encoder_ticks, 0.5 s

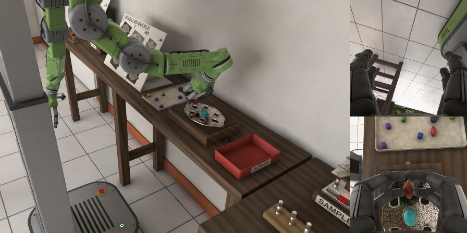R joints 14 -3 37 55 72 -118 26, 484 -164 867, 0 54 -84, 100 0 0, 2, tips 18 -12 128, 18 6 127, -18 15 131, -18 -14 131. L joints 90 -3 17 24 134 43 -148, -6 439 592, -34 8 -94, 24 -96 -17, 126, tips 18 74 147, 18 -74 147, -18 -74 147, -18 74 147. Torso joints 829. Base. Camera -211 -1054 1478, 48 70 -53, 84 -55 3
2211,2010,2463,2670,2864,704,2349,2,18,-12,128,18,6,127,-18,15,131,-18,-14,131,3075,2012,2236,2320,3577,2542,360,126,18,74,147,18,-74,147,-18,-74,147,-18,74,147,829,0,0,2048

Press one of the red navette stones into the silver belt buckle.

2209,2010,2460,2672,2857,711,2347,1,18,-11,128,18,5,127,-18,7,126,-18,-5,126,3075,2013,2236,2320,3577,2542,361,126,18,74,147,18,-74,147,-18,-74,147,-18,74,147,829,0,0,2048
